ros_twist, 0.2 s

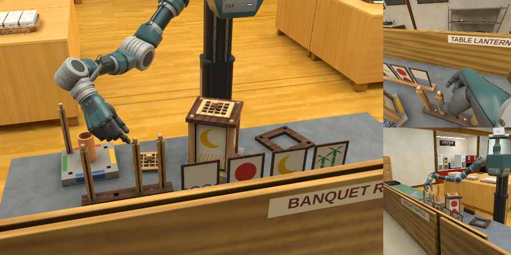R 583 -467 225, 5 60 -80, 100 -4 3, 24, tips 15 19 124, 15 74 126, 7 44 74, -10 40 66, -21 39 60. Base. Camera 1522 -504 800, -83 20 -51, 23 97 0

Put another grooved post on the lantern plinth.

twist: {linear: {x: 0.003, y: 0.004, z: -0.012}, angular: {x: 0.01, y: -0.03, z: 0.01}}
gripper: {position: 0.024}
thumb: {thumb_x: 0.000, thumb_y: 0.000, thumb_z: 0.000}
index: {index_x: 0.000, index_y: 0.000, index_z: 0.000}
middle: {middle_x: 0.000, middle_y: 0.000, middle_z: 0.000}
ring: {ring_x: 0.000, ring_y: 0.000, ring_z: 0.000}
little: {little_x: 0.000, little_y: 0.000, little_z: 0.000}
cmd_vel: {linear: {x: 0.000, y: 0.000}, angular: {z: 0.00}}
